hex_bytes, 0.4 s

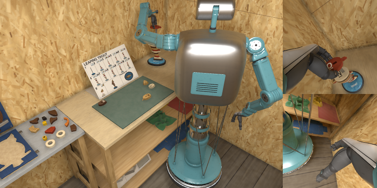R 669 1313 1286, -9 96 -26, -14 25 96, 96, tips 15 -12 123, 21 106 124, 4 106 125. L 77 747 1922, 19 98 -4, -22 0 -98, 42, tips 15 -16 124, 21 -73 125, 4 -74 125. Base. Camera 1950, -3 61 79, 100 5 0

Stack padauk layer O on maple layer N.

8008008008008008000008008008008008008008008008007F48058848028147FCB7E800800800800800800800800800800800800
